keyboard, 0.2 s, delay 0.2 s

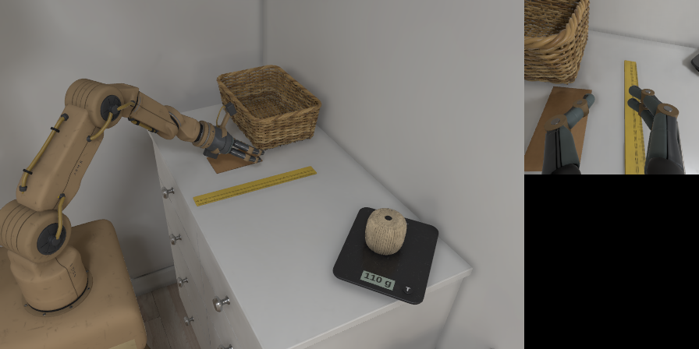R -26 626 913, 78 54 31, 47 -18 -86, 43, tips 0 -30 122, 10 29 123, -10 28 123. Camera 691, 0 61 80, 100 0 0

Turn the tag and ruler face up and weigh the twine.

> a16 f7 w19 i1 q1 j1 z3
